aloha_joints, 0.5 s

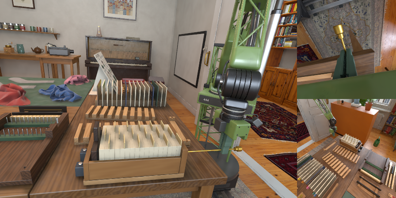R joints -12 41 112 0 27 57, 778 160 15, 0 0 -100, 70 71 0, 3. Torso joints 577. Base. Camera 1319 201 346, -79 -52 -31, -57 82 7
[-0.218, 0.716, 1.961, 0.006, 0.465, 0.991, 0.03, 0.577, 0.000, 0.000, 0.000]

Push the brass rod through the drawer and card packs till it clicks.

[-0.118, 0.759, 1.832, 0.002, 0.549, 0.895, 0.00, 0.577, 0.000, 0.000, 0.000]
